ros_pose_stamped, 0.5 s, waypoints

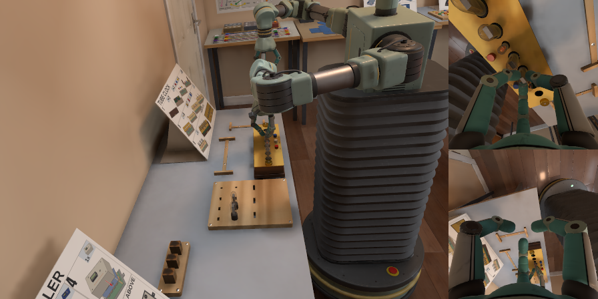R 394 -331 200, 0 0 -100, -71 71 0, 30, tips 0 -23 132, 20 11 133, -20 11 133. L 418 45 90, 0 0 -100, 100 -2 0, 11, tips 0 13 145, 12 -7 146, -13 -8 146. Base. Camera 441 1134 732, 11 -83 -54, -99 -6 -11
right_pose: {position: {x: 0.3942, y: -0.3306, z: 0.2003}, orientation: {x: -0.384, y: 0.923, z: -0.001, w: 0.001}}
right_gripper: {position: 0.0300}
right_thumb: {thumb_x: 0.0000, thumb_y: -0.0230, thumb_z: 0.1321}
right_index: {index_x: 0.0199, index_y: 0.0114, index_z: 0.1328}
right_middle: {middle_x: -0.0200, middle_y: 0.0115, middle_z: 0.1328}
left_pose: {position: {x: 0.4178, y: 0.0447, z: 0.0899}, orientation: {x: -0.716, y: -0.698, z: -0.001, w: 0.000}}
left_gripper: {position: 0.0115}
left_thumb: {thumb_x: 0.0000, thumb_y: 0.0127, thumb_z: 0.1455}
left_index: {index_x: 0.0117, index_y: -0.0068, index_z: 0.1458}
left_middle: {middle_x: -0.0129, middle_y: -0.0076, middle_z: 0.1457}
base: {forward: 0.0000, left: 0.0000, turn_left: 0.000}

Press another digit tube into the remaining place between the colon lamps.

right_pose: {position: {x: 0.3941, y: -0.3305, z: 0.2003}, orientation: {x: -0.384, y: 0.923, z: -0.002, w: 0.000}}
right_gripper: {position: 0.0301}
right_thumb: {thumb_x: 0.0000, thumb_y: -0.0231, thumb_z: 0.1322}
right_index: {index_x: 0.0196, index_y: 0.0114, index_z: 0.1327}
right_middle: {middle_x: -0.0193, middle_y: 0.0118, middle_z: 0.1327}
left_pose: {position: {x: 0.4178, y: 0.0450, z: 0.0700}, orientation: {x: -0.716, y: -0.698, z: 0.000, w: 0.001}}
left_gripper: {position: 0.0257}
left_thumb: {thumb_x: -0.0005, thumb_y: -0.0142, thumb_z: 0.1271}
left_index: {index_x: -0.0220, index_y: 0.0120, index_z: 0.1159}
left_middle: {middle_x: 0.0216, middle_y: 0.0109, middle_z: 0.1162}
